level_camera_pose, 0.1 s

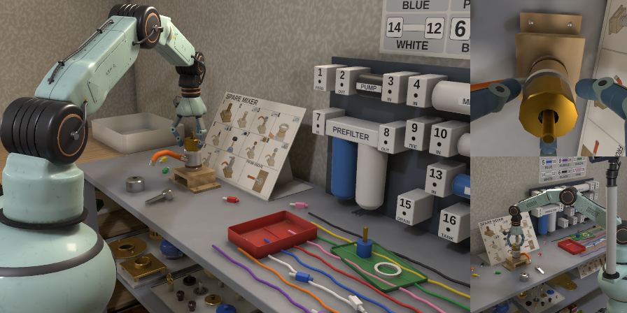R -142 403 1509, 0 100 0, 99 0 16, 59, tips 0 -38 146, 32 18 146, -33 19 146. Base. Camera 547, 0 29 96, 100 1 0
R464601627500600500599500516059t500500500i500500500m500500500 B500500500

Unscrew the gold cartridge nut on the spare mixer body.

R465601627500600501595500468059
